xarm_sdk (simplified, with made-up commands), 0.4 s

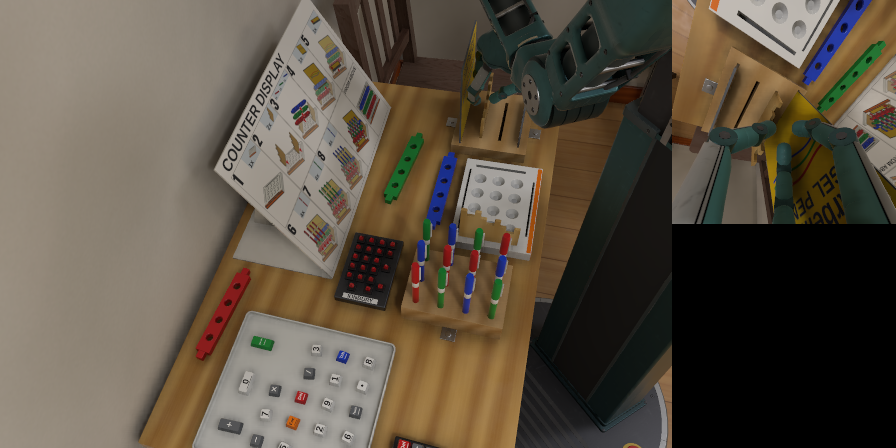R -50 -385 118, 18 -18 -97, 68 -69 26, 23, tips 0 -20 152, 17 10 152, -17 10 152. Base. Camera 517 260 936, -20 -54 -82, -87 48 -11
arm.set_servo_cartesian([-50.3, -384.9, 118.1, 165.2, 0.0, 44.9])
arm.set_gripper_position(133)
arm.move_thumb(0.0, -19.8, 152.4)
arm.move_index(17.3, 10.0, 151.9)
arm.move_middle(-17.2, 9.9, 152.4)
base.move(0.0, 0.0, 0.0)

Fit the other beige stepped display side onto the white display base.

arm.set_servo_cartesian([-53.6, -384.1, 102.7, 165.2, 0.1, 44.2])
arm.set_gripper_position(132)
arm.move_thumb(0.0, -20.3, 152.6)
arm.move_index(17.3, 10.3, 151.4)
arm.move_middle(-17.3, 9.8, 151.7)
